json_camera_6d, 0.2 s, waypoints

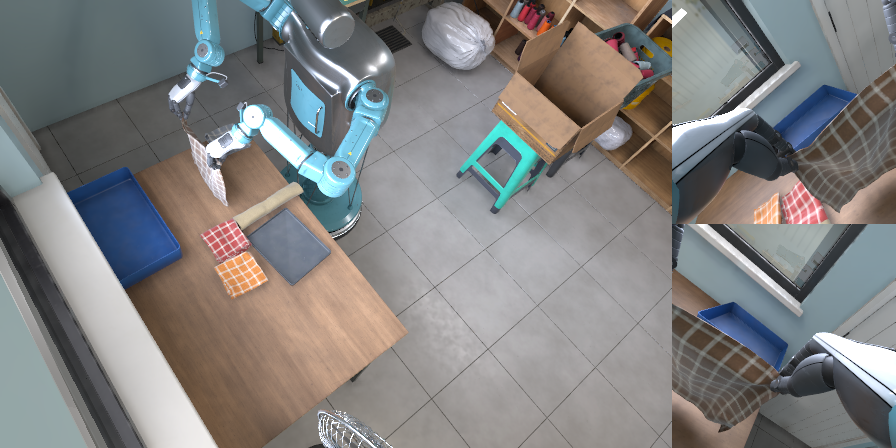R -492 -350 1533, -19 60 78, -78 39 -49, 0, tips 17 43 125, 16 54 126, 4 45 123. L -367 -186 1462, -29 47 84, 78 -38 49, 0, tips 15 -38 125, 23 -49 125, 5 -46 125. Base. Camera 1505, 13 -48 -87
{"right": {"position": [-0.492, -0.350, 1.533], "rotation": [0.591, 0.703, -0.395, -0.784, 0.387, -0.485], "gripper": 0.000, "thumb": [0.017, 0.043, 0.125], "index": [0.016, 0.054, 0.126], "middle": [0.004, 0.045, 0.123]}, "left": {"position": [-0.367, -0.186, 1.462], "rotation": [-0.547, -0.797, 0.255, 0.785, -0.383, 0.487], "gripper": 0.000, "thumb": [0.015, -0.038, 0.125], "index": [0.023, -0.049, 0.125], "middle": [0.005, -0.046, 0.125]}, "base": [0.000, 0.000, 0.000]}

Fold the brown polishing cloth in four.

{"right": {"position": [-0.482, -0.356, 1.541], "rotation": [0.591, 0.703, -0.396, -0.786, 0.391, -0.478], "gripper": 0.000, "thumb": [0.017, 0.065, 0.115], "index": [0.019, 0.036, 0.119], "middle": [0.005, 0.043, 0.121]}, "left": {"position": [-0.357, -0.190, 1.470], "rotation": [-0.549, -0.796, 0.254, 0.787, -0.389, 0.480], "gripper": 0.000, "thumb": [0.018, -0.060, 0.116], "index": [0.019, -0.034, 0.118], "middle": [0.005, -0.041, 0.122]}, "base": [0.000, 0.000, 0.000]}
